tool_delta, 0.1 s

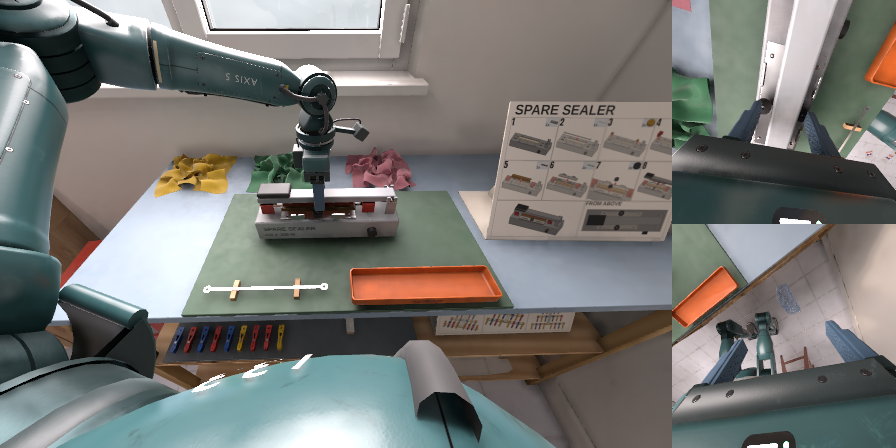R 418 131 106, -1 100 0, 95 1 -31, 110. L -35 328 419, 0 100 0, 3 0 -100, 60. Base. Head 18 45. Camera 437, 0 71 71, 100 0 0

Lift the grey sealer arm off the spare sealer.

R500501500 L500500502500500500500 B500500500 E500500
